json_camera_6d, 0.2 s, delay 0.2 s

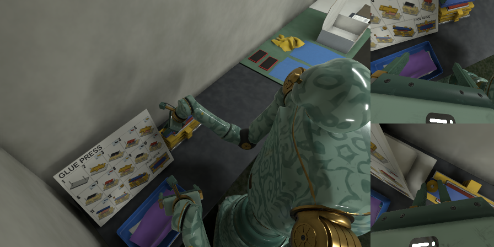R -92 32 1076, -50 50 71, 4 -80 60, 27. L -23 241 794, -14 -2 99, 97 -20 13, 110. Base. Camera 992, 0 -60 -80
{"right": {"position": [-0.092, 0.032, 1.076], "rotation": [-0.866, -0.326, -0.379, 0.040, -0.801, 0.597], "gripper": 0.027}, "left": {"position": [-0.023, 0.241, 0.794], "rotation": [-0.193, -0.980, -0.044, 0.971, -0.197, 0.133], "gripper": 0.110}, "base": [0.000, 0.000, 0.000]}

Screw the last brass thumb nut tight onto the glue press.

{"right": {"position": [-0.092, 0.034, 1.077], "rotation": [-0.811, -0.544, -0.215, 0.355, -0.750, 0.557], "gripper": 0.017}, "left": {"position": [-0.023, 0.241, 0.793], "rotation": [-0.193, -0.980, -0.044, 0.971, -0.197, 0.133], "gripper": 0.110}, "base": [0.000, 0.000, 0.000]}
